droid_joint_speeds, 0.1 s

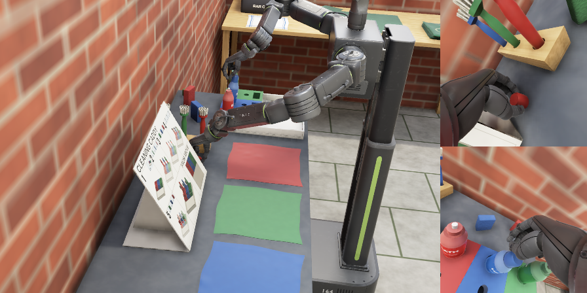R joints 104 37 -110 121 -129 70 -73, 508 -73 172, 6 16 -98, 99 -15 3, 0, tips 13 43 99, 21 52 105, 4 56 104, -8 33 52, -18 33 47. L joints 82 64 -111 92 58 -30 28, 564 354 23, 5 13 -99, -95 32 0, 20, tips 12 -22 105, 20 -55 105, 4 -54 105, -8 -36 47, -18 -35 43. Torso joints 758. Base. Camera 291 1920 996, 11 -86 -50, -99 -15 4

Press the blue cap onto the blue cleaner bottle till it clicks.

[0.00, 0.00, 0.00, 0.00, 0.00, 0.00, 0.00, 0.43, 0.016, -0.034, -0.001, -0.012, 0.045, 0.007, 0.007, 0.019, 0.002, 0.001, 0.010, -0.009, 0.000, 0.000, 0.000, 0.00, 0.00, 0.00, 0.00, 0.00, 0.00, 0.00, 0.94, 0.000, 0.000, 0.000, 0.000, 0.000, 0.000, 0.000, 0.000, 0.000, 0.000, 0.000, 0.000, 0.000, 0.000, 0.000, 0.000, 0.000, 0.000, 0.00]
